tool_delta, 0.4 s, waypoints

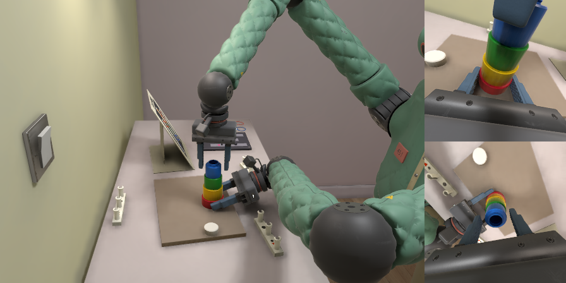R 13 459 863, 0 100 0, -99 0 13, 58. L 15 570 864, -92 37 -13, -14 0 99, 61. Camera 597, 1 41 91, 100 -2 0

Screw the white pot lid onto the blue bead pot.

R532497473500500408500 L499500501500499500495
